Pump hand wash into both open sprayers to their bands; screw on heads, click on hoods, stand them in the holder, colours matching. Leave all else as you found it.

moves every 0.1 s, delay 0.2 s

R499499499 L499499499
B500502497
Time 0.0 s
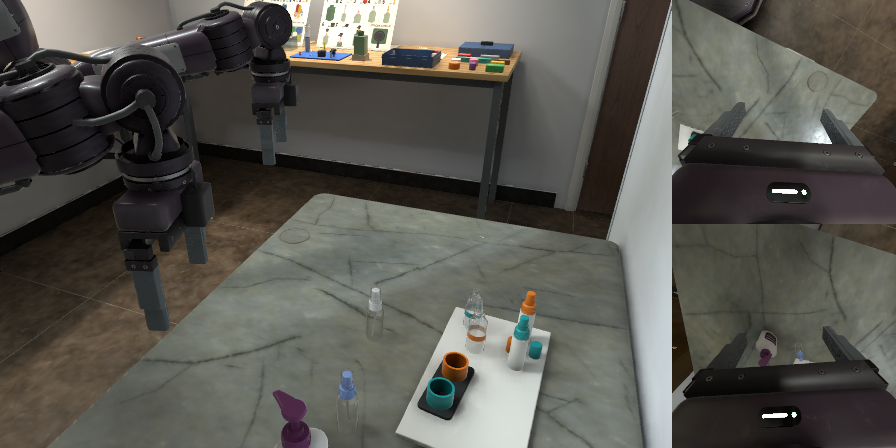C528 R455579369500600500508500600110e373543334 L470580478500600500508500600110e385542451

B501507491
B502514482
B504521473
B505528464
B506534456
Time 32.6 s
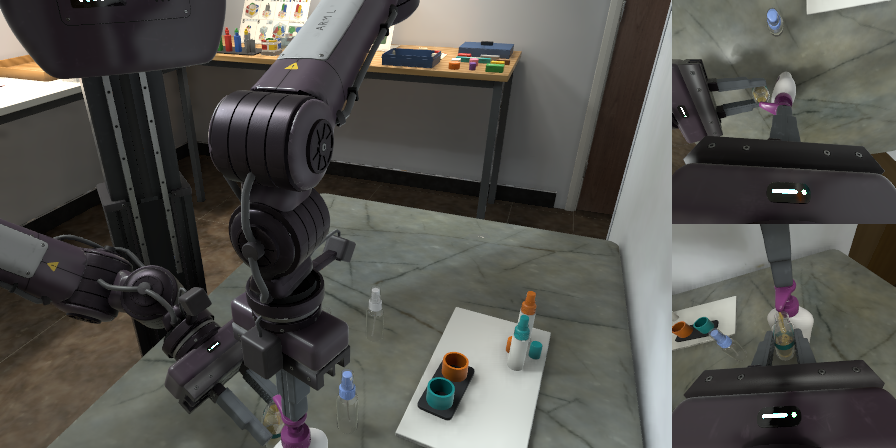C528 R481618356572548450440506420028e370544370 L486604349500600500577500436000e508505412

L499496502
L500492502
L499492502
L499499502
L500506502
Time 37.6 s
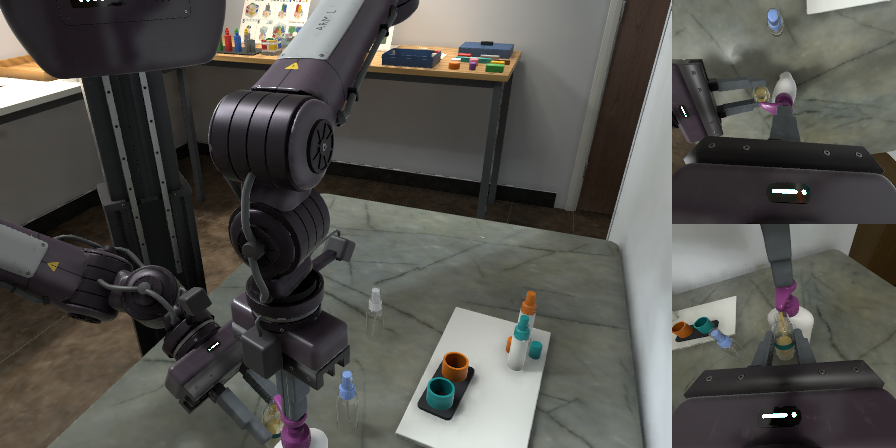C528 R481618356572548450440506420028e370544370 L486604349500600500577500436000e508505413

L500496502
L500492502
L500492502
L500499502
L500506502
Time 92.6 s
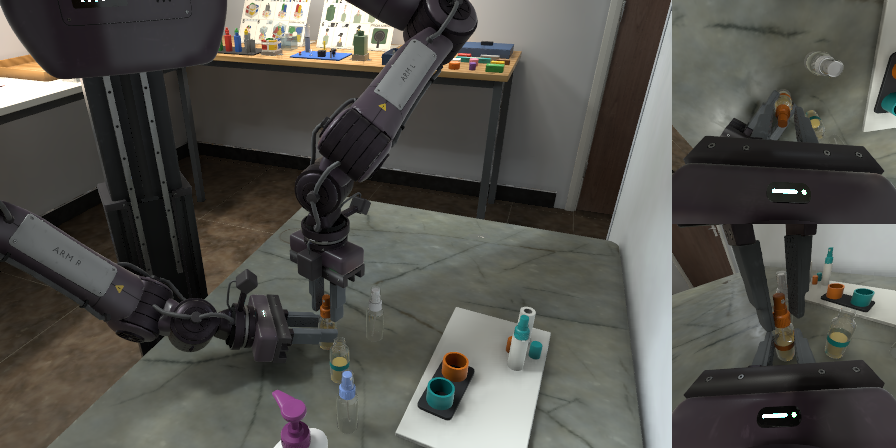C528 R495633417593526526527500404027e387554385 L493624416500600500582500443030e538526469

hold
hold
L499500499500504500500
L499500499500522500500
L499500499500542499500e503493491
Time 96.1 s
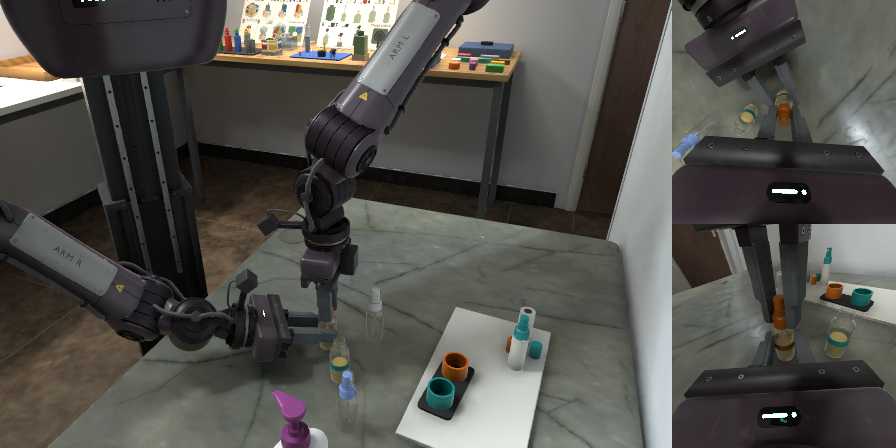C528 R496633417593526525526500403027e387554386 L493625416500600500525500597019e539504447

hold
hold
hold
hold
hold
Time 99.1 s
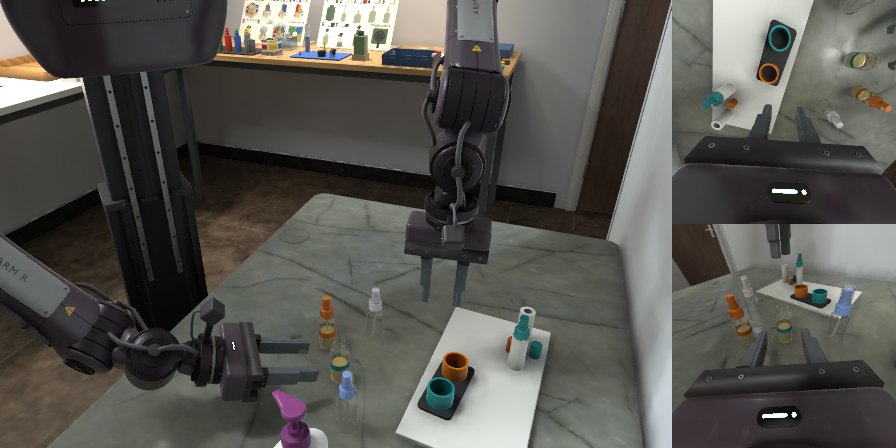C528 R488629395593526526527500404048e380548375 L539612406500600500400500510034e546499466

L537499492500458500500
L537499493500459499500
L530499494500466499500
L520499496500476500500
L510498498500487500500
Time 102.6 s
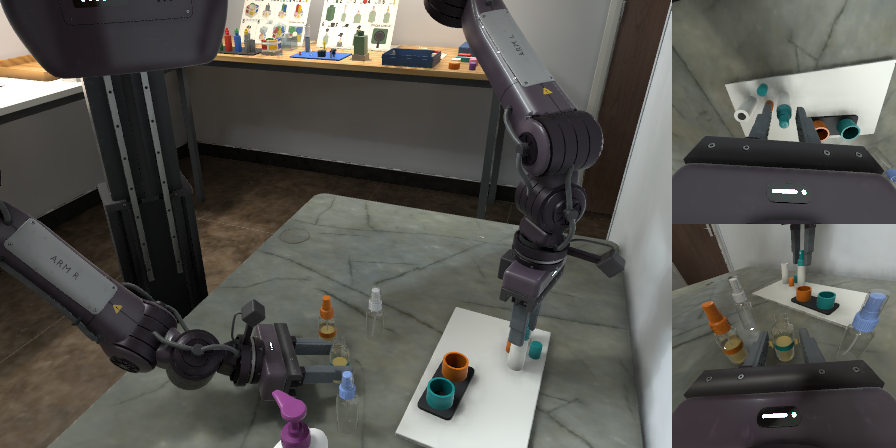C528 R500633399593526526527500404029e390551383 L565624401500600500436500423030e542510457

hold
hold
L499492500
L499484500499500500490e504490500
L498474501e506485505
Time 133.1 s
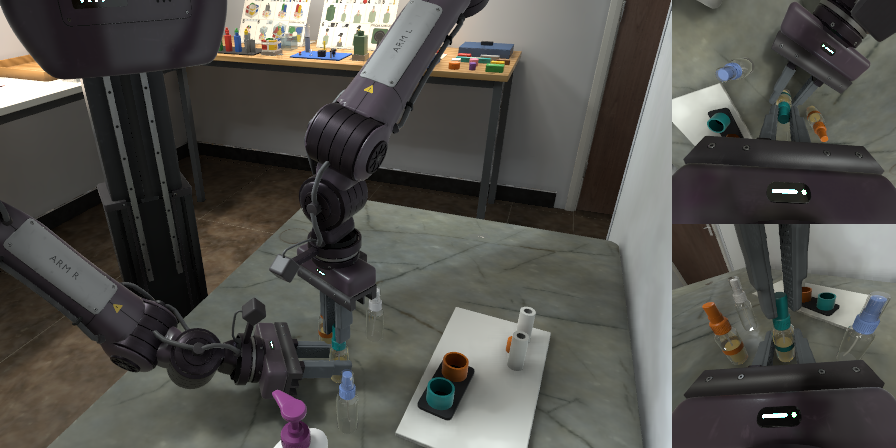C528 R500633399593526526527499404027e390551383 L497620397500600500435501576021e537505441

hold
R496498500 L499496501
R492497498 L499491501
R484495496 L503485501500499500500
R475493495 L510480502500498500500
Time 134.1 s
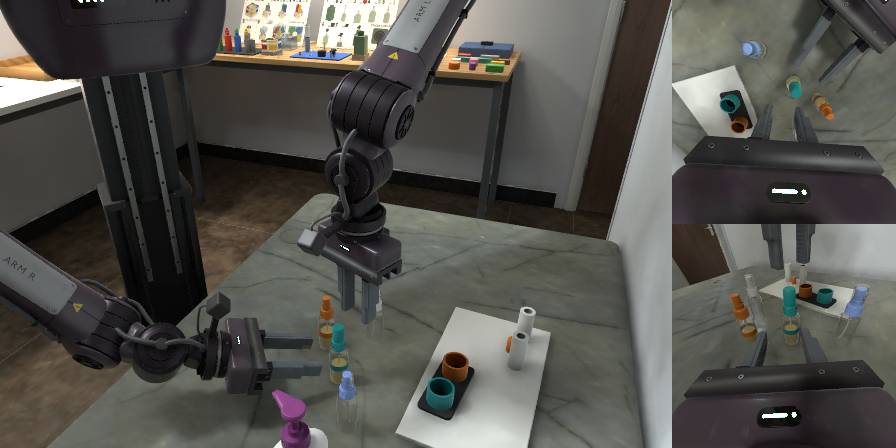C528 R487630402593527526527500404048e379548376 L510611399500600500429500570030e543498453

R493499519 L550500509500491500500e505495517
R495499510 L548499508500492500500e504494515
L548499508500492499500e503497513
Re502499501 L549499508500491499500e502499509
L549500509500491500500
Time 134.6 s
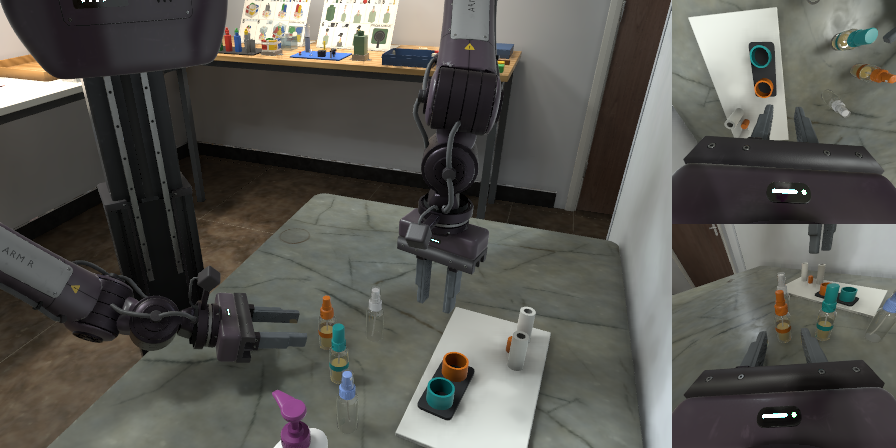C528 R483629413593526526527499404048e377550376 L538611404500600500418500558030e546496464

L546506509500491500500
L541516508500490499500
L529526505500490499500
L515534503500491500500
L504532501500494500500
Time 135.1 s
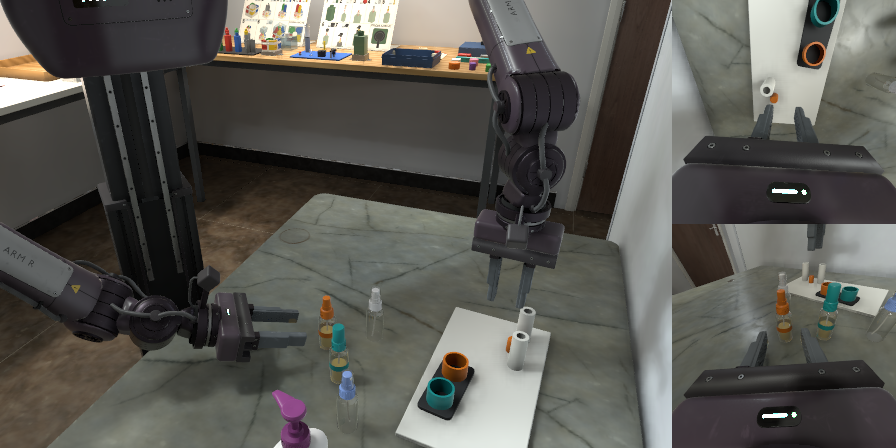C528 R483629413593526526527500404048e377550377 L564617409500600500409500542030e545500463

L499522500499496499500
L498511500
L498503501
hold
hold
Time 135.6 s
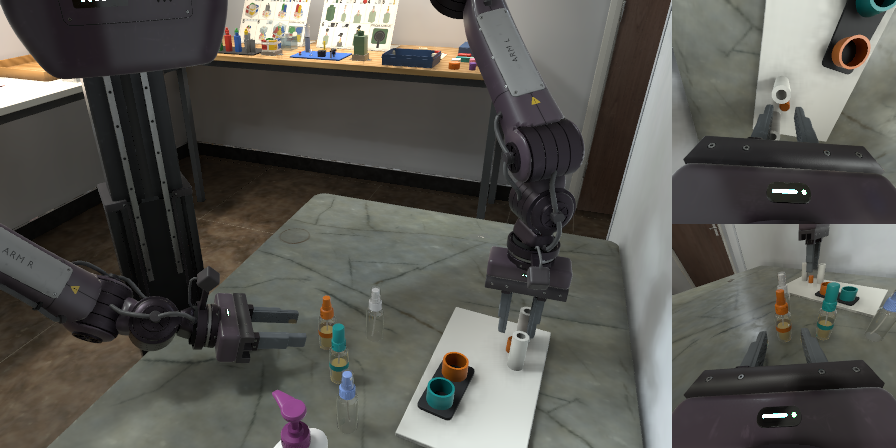C528 R483629413593526526527500404048e377549377 L566630409500600499406500534030e543507459

hold
hold
R503500502 L499502501501500500500
R508502503501500499500 L499506500
R513504505 L498511500
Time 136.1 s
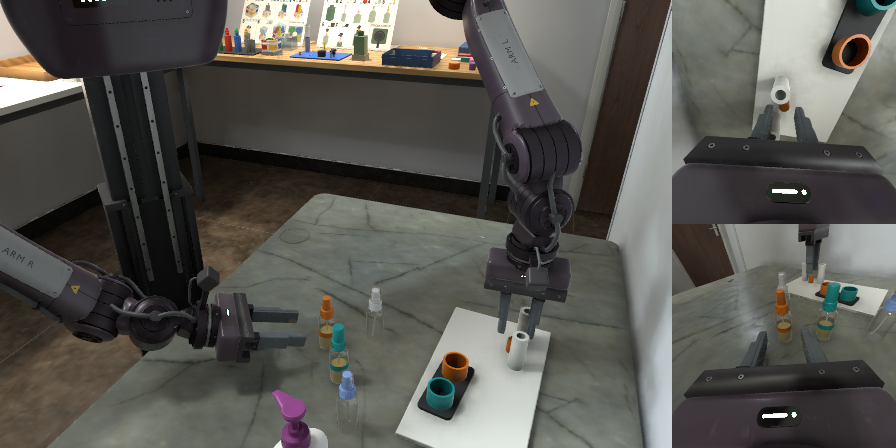C528 R483629413593526526527500404048e378550377 L566630409500600499406500534030e543507458

R517505506 L498514501
R518504506 L498512501
R517504505 L499507501
R513503504 L499502500
R509502503
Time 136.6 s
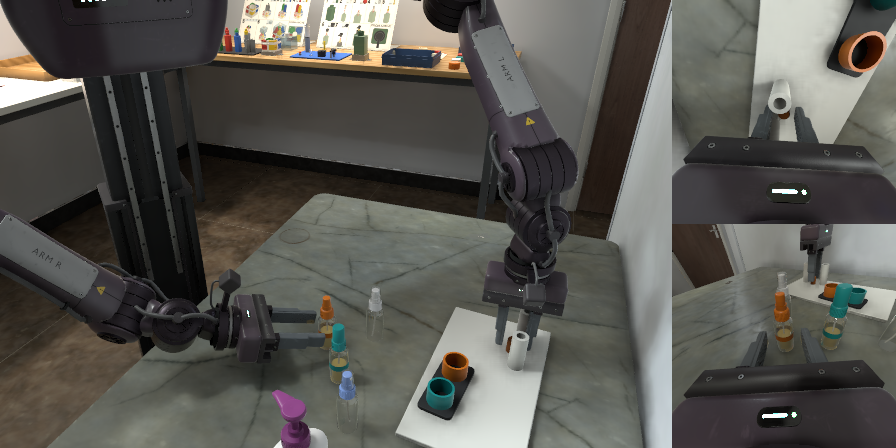C528 R492632416593525526527500404048e385553384 L566636409500600500406500534030e541512455

hold
hold
R499499500500500500472 L499499501500500500480
hold
hold
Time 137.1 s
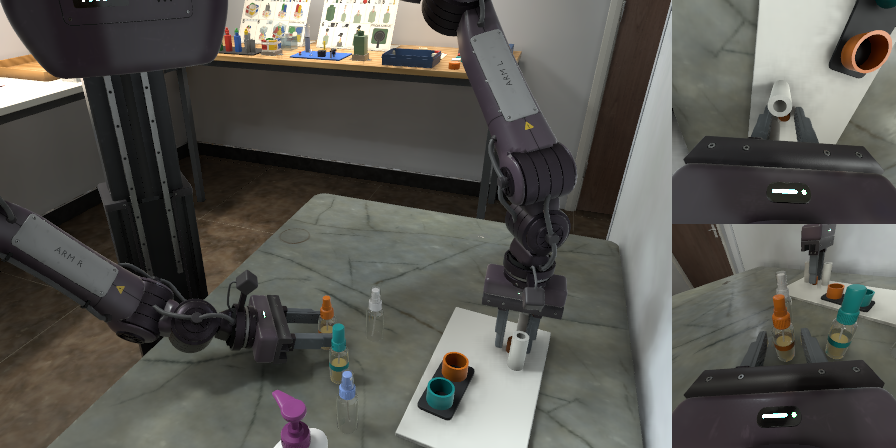C528 R496633417593525526527500404048e387554386 L566637409500600500406500534030e541512455

hold
hold
hold
hold
hold
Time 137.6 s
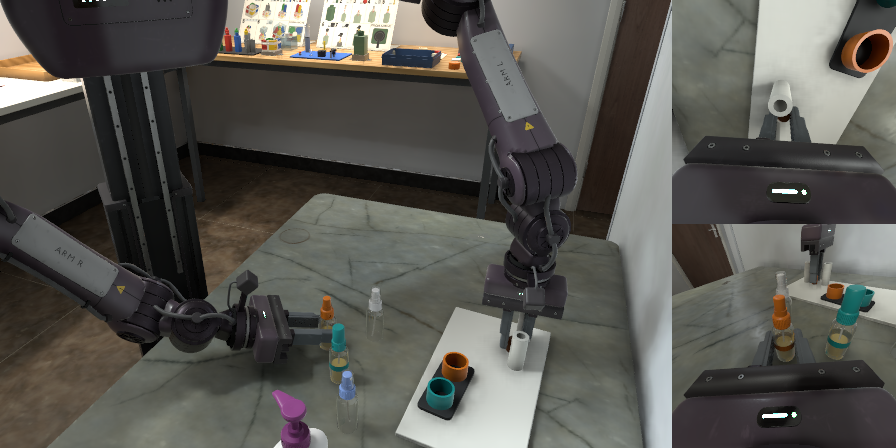C528 R496633417593525526527500404027e387554386 L566637409500600500406500534017e541512455

R498499501500500500490 L498492500
L498484500
R499499500 L499473500
L498466502
L490464502500502500500
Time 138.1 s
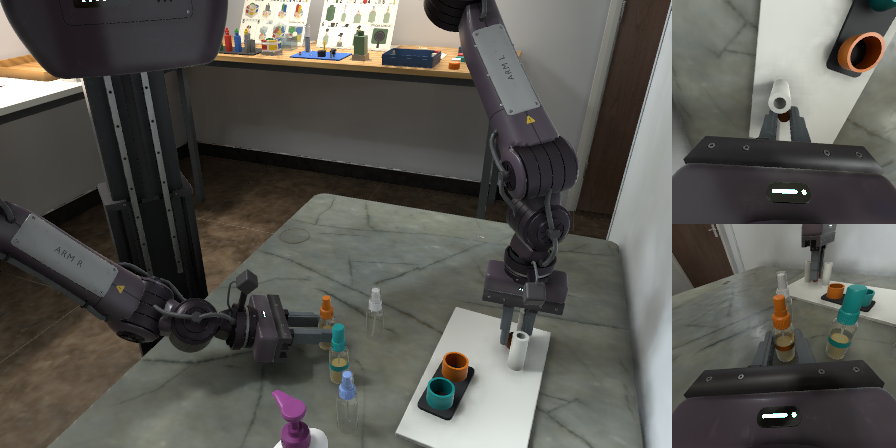C528 R496633417593526526527500404027e387554385 L566632409500600500406500534017e543508458

L480468503501505500500
L466475504501508500500
L453480505500511500500e504486510
L448482505500512500500e502488508
L448483505500512500500
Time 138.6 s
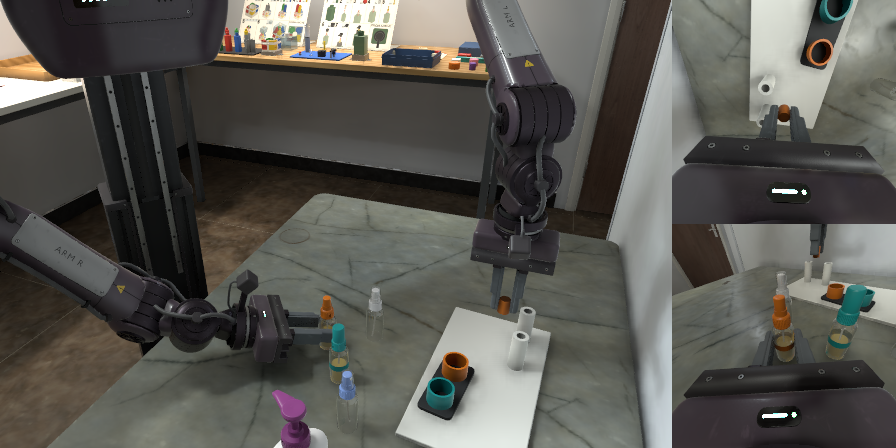C528 R496633417593525526527500404027e387554385 L555616410500600500410500543017e546497468

L447486505500513500500
L447490506501513500500
L446494505501513501500
L446499505500512501500
L445502506500512500500
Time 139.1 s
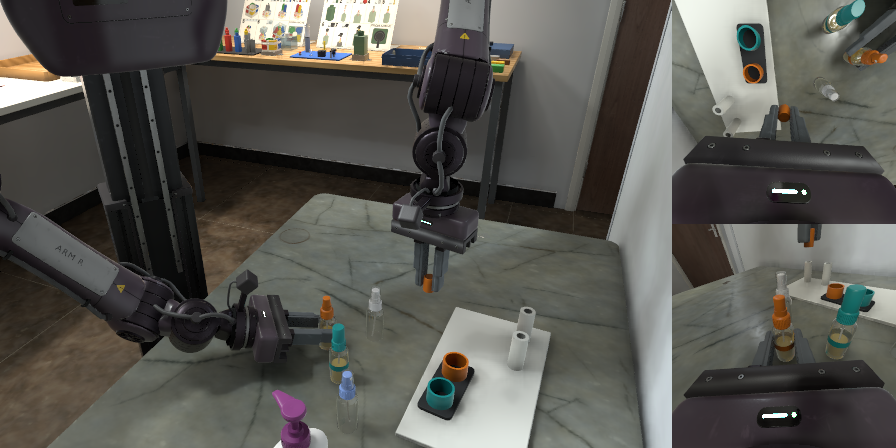C528 R496633417593526526527500404027e387553386 L526609413501600500423500563017e547495468

L446503506500512500500e494508473
L452504505500511500500e493507471
L460505504500510500500e492507473
L475507503500506501500e493508483
L488509502
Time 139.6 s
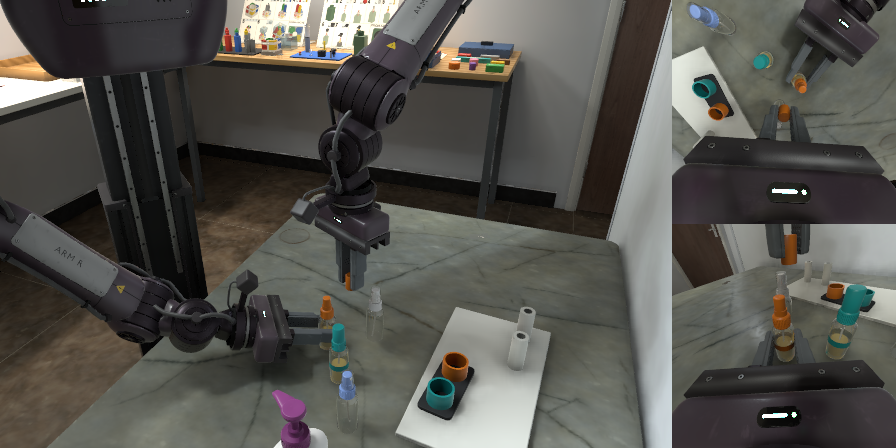C528 R496633417593526526527501404027e387554385 L498610415501600500439500579017e543499454

L496506501
L499502501
hold
hold
hold
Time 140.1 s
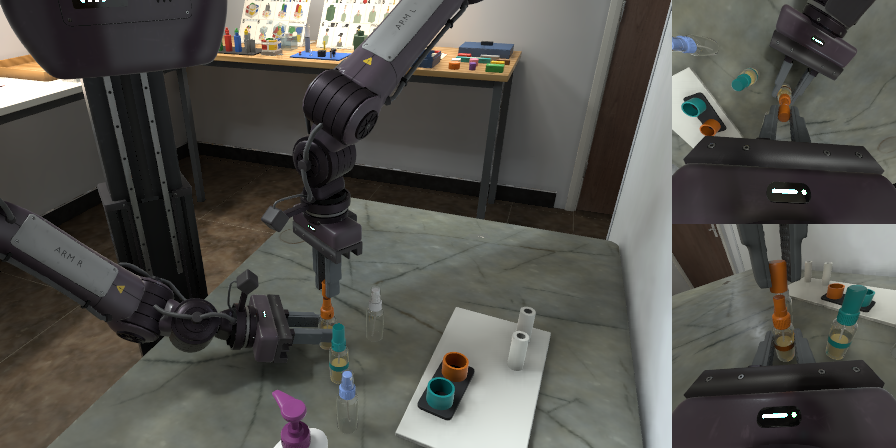C528 R496633417593526526527500404027e387554385 L494614416500600500441499581017e542501453

hold
hold
L498501500500501499500
L497503500
L497505500
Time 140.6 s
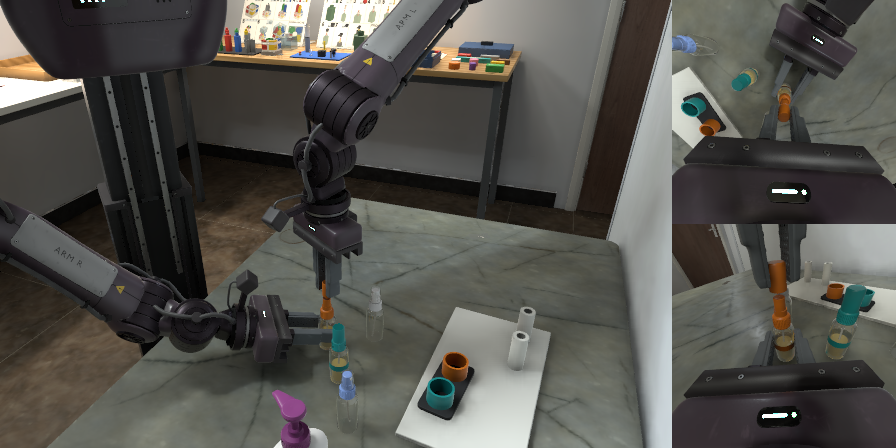C528 R496633417593526526527500404027e387554385 L494614416500600500441500581017e542502452

L498507500
L499508501
L499507501
L499506501
L499505500
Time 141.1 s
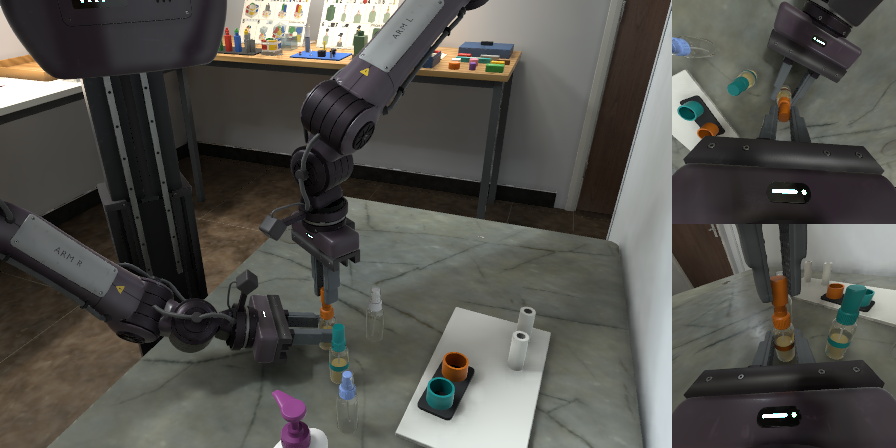C528 R496633417593526526527500404027e387554385 L493617416500600500442500581017e541504451

L499503500
L499502501
hold
hold
hold
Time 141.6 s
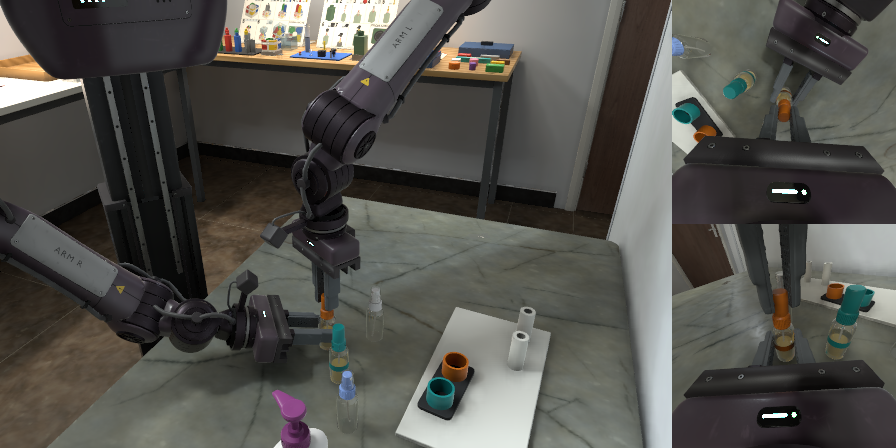C528 R496633417593526526527500404027e387554385 L493620416500600500442500581017e541505451

L498501500
L498503500
L499504500
L499505501
hold
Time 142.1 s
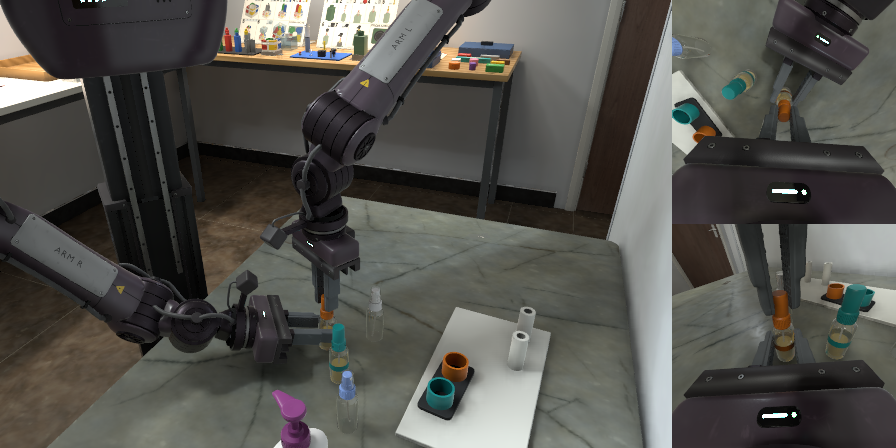C528 R496633417593525526527500404027e387554386 L493620416500600500442500581017e541505450

hold
L499501500
L499498500
L499497500
L499496501
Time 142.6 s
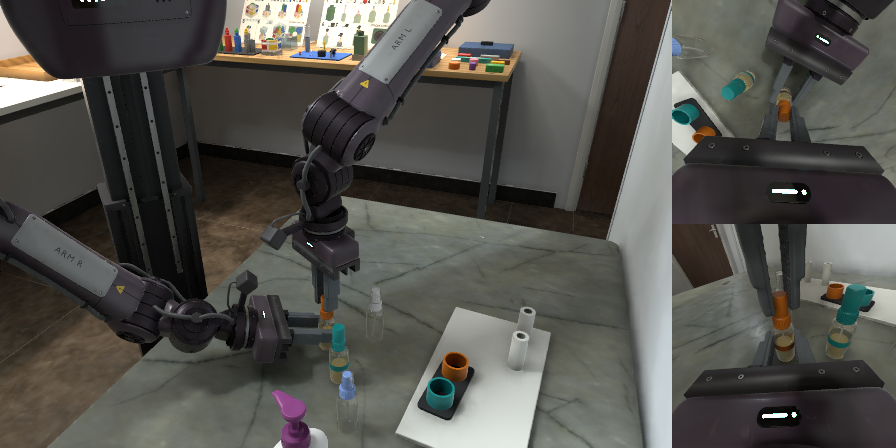C528 R496633417593525526527501404027e387554385 L493620416500600500442500581017e541505451

hold
hold
hold
R498502500500500500521
hold
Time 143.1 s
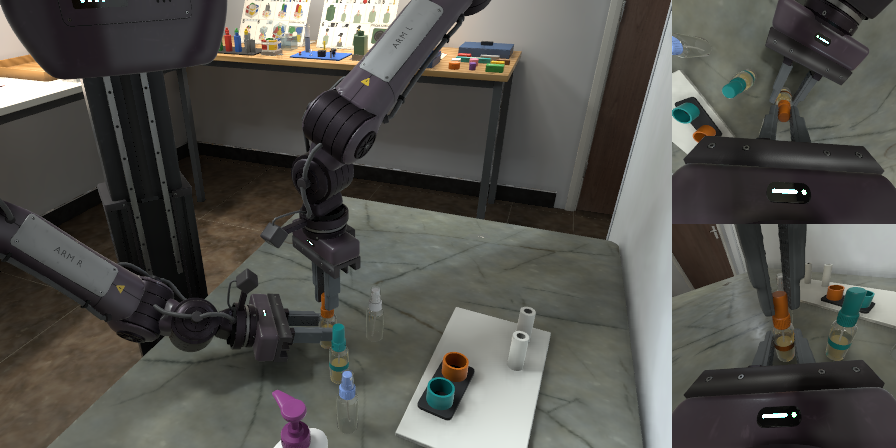C528 R496632417593525526527501404027e387554385 L493620416500600500442500581017e541505451

hold
hold
hold
L499499500
R497498500 L499496500
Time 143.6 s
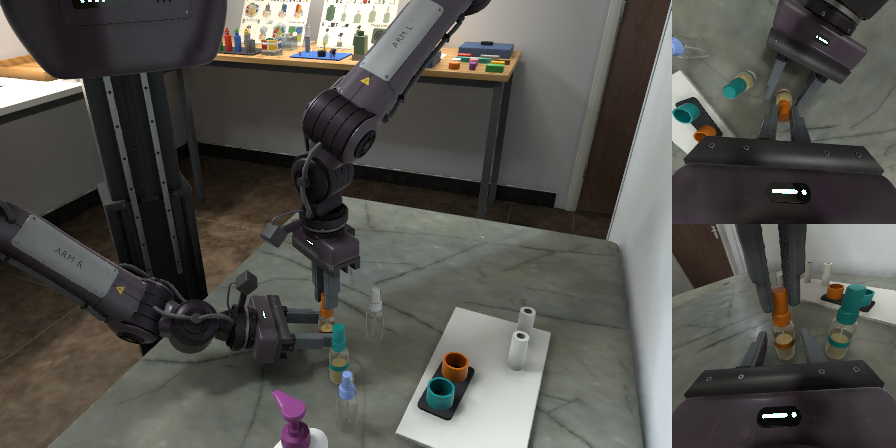C528 R496633417593525526527501404048e387554386 L493619416500600500442500581017e541505451

R492497498 L499491500
R485496496 L499483501500499499500
R477493494 L499473500500497499500
R473488493499500500522 L505470497500494500500
R472484493 L517474493500489500500
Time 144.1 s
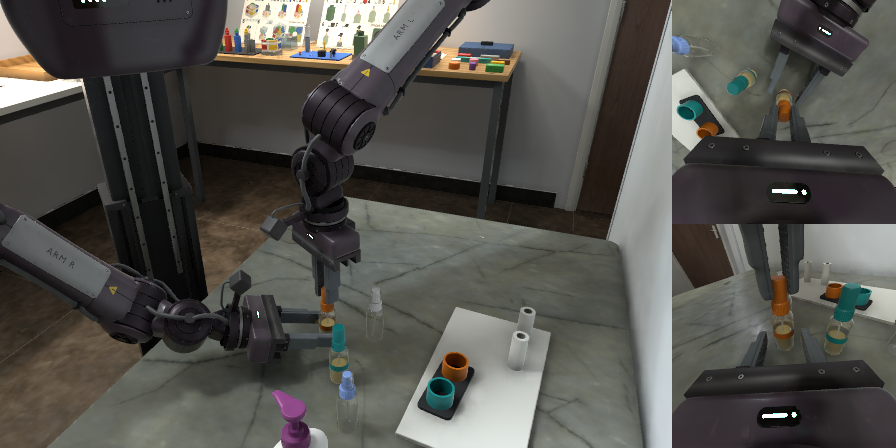C528 R491632416593525526527501404048e382552381 L493614416501600500441500581017e542501452

R475480493 L529483488500486500500
R479476494 L539493484500486500500
R484478496 L543498482500486500500
R489485498 L544500482500486500500e501495504
R493492500 L544500482499486499500
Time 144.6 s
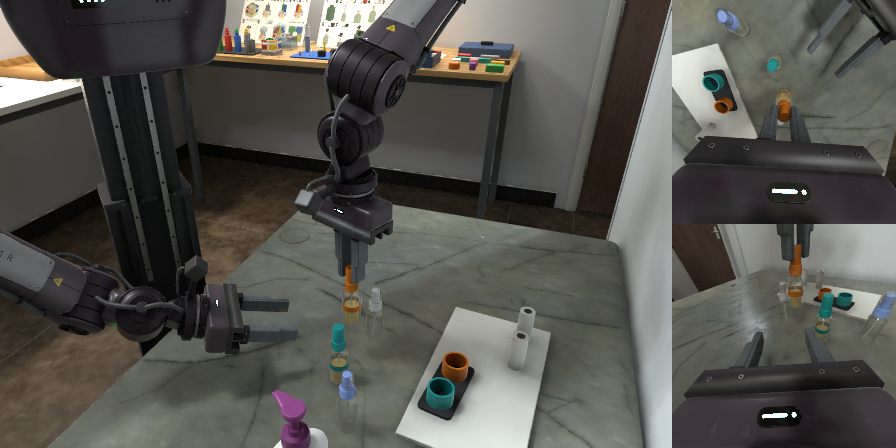C528 R478621412593526526527500404070e370544370 L508604410500600500425500566017e545496461

L543499481499486499500
L542499483500486499500
L539499484500487500500
R499499500 L531500487500490500500
L520503491500493499500
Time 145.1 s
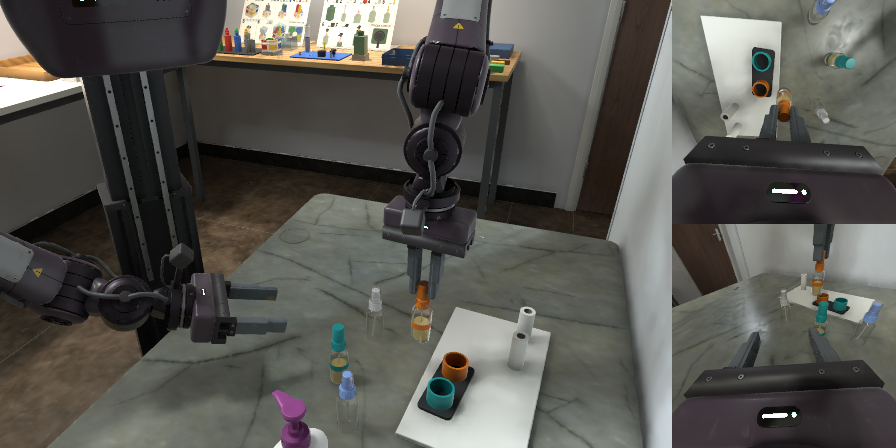C528 R476618411593526526527500404070e369543369 L530605400501600500411500545017e545495461

L510506495499496499500
L502508499
L499507501
hold
L499500500
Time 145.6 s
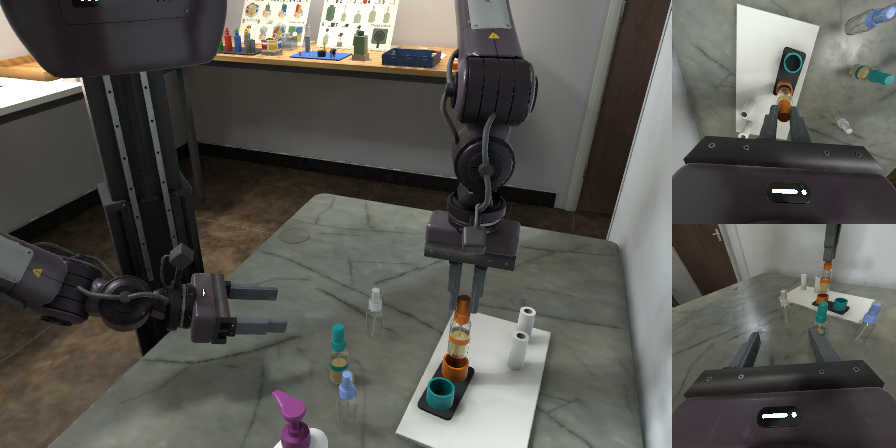C528 R476618411593525526527500404070e369543369 L540608396500600500406500534017e545497458

hold
L499499501
hold
hold
hold
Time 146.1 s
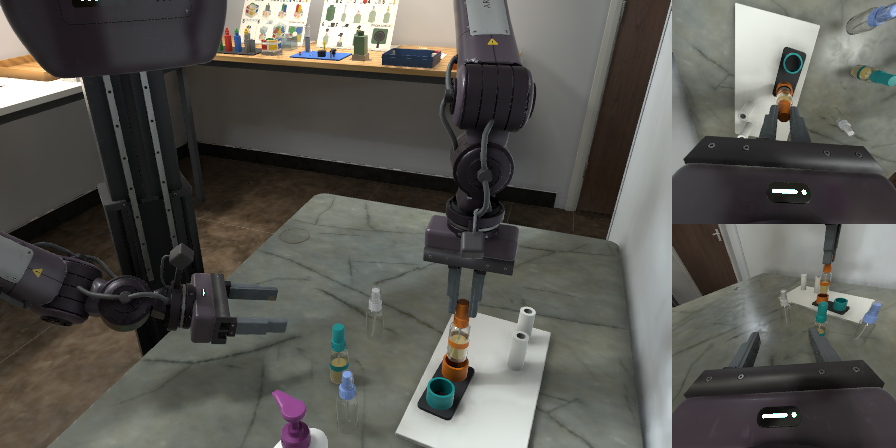C528 R476618411593525526527500404070e369543369 L540609396501600500406501534017e544497458

L499500501
L498502501501500500500
L498504501
L499504501
L499504501
